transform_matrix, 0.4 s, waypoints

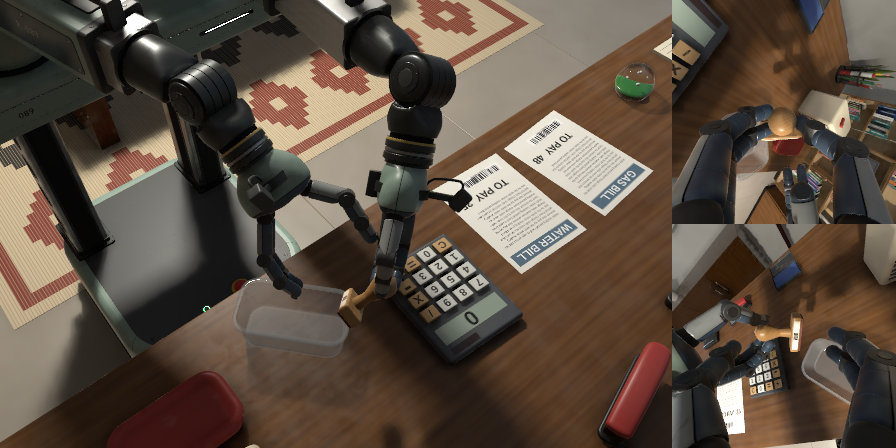R 660 -24 196, 76 14 -64, -24 -84 -48, 95, tips 0 -57 146, 12 56 146, -12 56 146. L 715 20 169, 39 -53 -75, 46 -59 66, 22, tips 0 20 145, 12 -19 147, -12 -19 147. Camera 1029 -300 859, -48 38 -79, 62 78 -1
right matrix: 0.608 -0.244 0.756 0.660 -0.518 -0.843 0.144 -0.024 0.602 -0.479 -0.639 0.196; gripper: 0.095; thumb: 0.000 -0.057 0.146; index: 0.012 0.056 0.146; middle: -0.012 0.056 0.146
left matrix: 0.797 0.457 0.394 0.715 0.603 -0.594 -0.532 0.020 -0.009 0.662 -0.750 0.169; gripper: 0.022; thumb: 0.000 0.020 0.145; index: 0.012 -0.019 0.147; middle: -0.012 -0.019 0.147

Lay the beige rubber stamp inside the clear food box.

right matrix: 0.593 -0.264 0.761 0.662 -0.546 -0.826 0.139 -0.019 0.592 -0.498 -0.634 0.188; gripper: 0.096; thumb: 0.000 -0.057 0.145
left matrix: 0.789 0.481 0.384 0.708 0.613 -0.569 -0.548 0.012 -0.045 0.668 -0.743 0.171; gripper: 0.008; thumb: 0.000 0.004 0.140; index: 0.012 -0.007 0.143; middle: -0.012 -0.007 0.143
